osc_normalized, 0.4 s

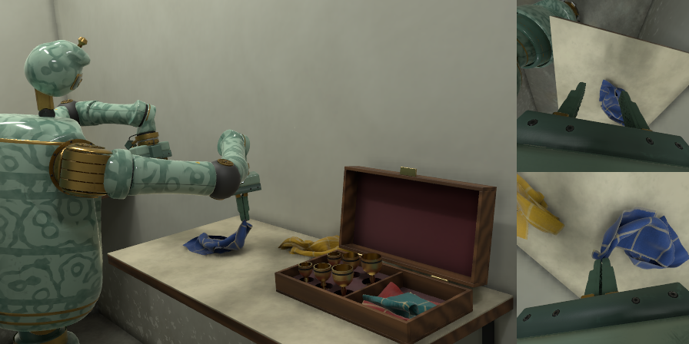R 591 -62 87, 6 -2 -100, -92 39 -6, 1. L 435 147 182, 1 -21 -98, 100 3 0, 56. Base. Camera -373 -1504 586, 57 80 -21, 80 -59 -8

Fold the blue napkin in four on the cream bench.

[0.083, -0.070, -0.100, 0.019, -0.009, -0.265, 1.00, -0.015, -0.057, 0.008, 0.073, 0.012, 0.000, 0.05, 0.000, 0.000, 0.000]
